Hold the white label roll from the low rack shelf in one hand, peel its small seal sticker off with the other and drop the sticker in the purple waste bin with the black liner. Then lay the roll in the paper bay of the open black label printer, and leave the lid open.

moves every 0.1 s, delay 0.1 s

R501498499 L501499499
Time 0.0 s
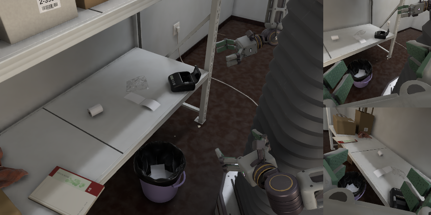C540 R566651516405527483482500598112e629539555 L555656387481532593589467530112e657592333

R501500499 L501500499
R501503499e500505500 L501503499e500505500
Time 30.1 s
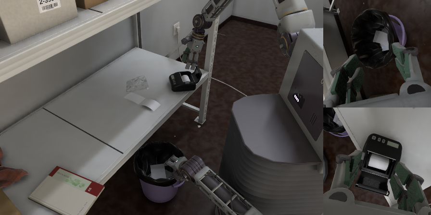C540 R537688563471595491482504598070e608554535 L513745433475577559563559449070e591691322

R506475484497497512500e541495503
R507475483497495511500
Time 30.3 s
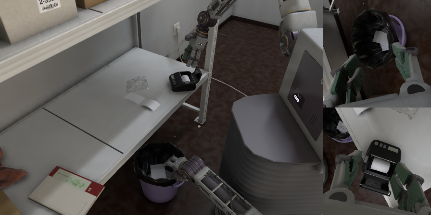C540 R538683560463592488480504598082e617553535 L513745433475577559563559449070e591691322

R507477483497495509500
R507481483497495507500
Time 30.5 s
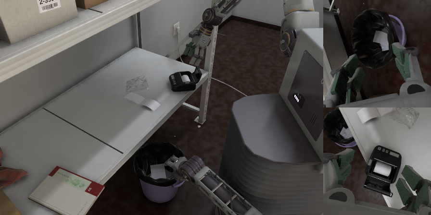C540 R539678557457589485476505597095e625552535 L513745433475577559563559449070e591691322

R506486487498496504500
R503492494499497501500
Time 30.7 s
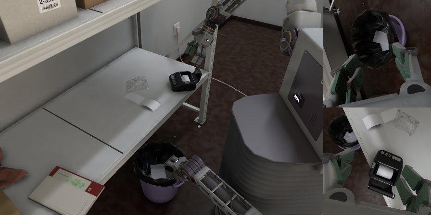C540 R540675554454587482473505596095e630552535 L513745433475577559563559449070e591691322

hold
hold
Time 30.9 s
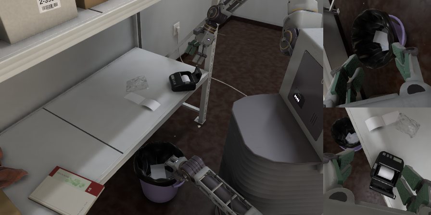C540 R540675553454587482472506596095e630552535 L513745433475577559563559449070e591691322

hold
hold
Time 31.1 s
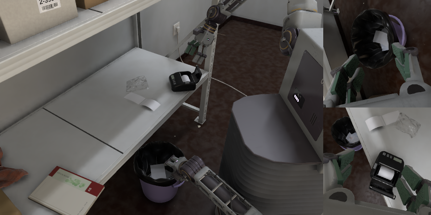C540 R540675554455587481472506596095e630552535 L513745433475577559563559449070e591691322

hold
hold
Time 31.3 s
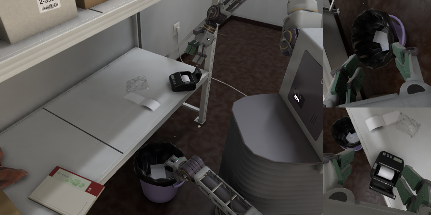C540 R540675554455587481472506596095e630552535 L513745433475577559563559449070e591691322

hold
hold
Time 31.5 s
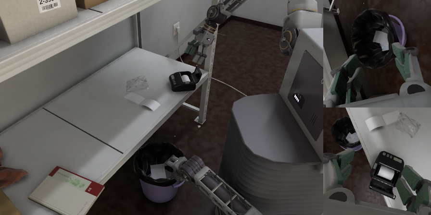C540 R540675554455587481472506596095e630552535 L513745433475577559563559449070e591691322

hold
hold
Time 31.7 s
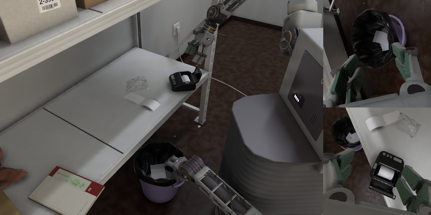C540 R540675554455587481472506596095e630552535 L513745433475577559563559449070e591691322

done
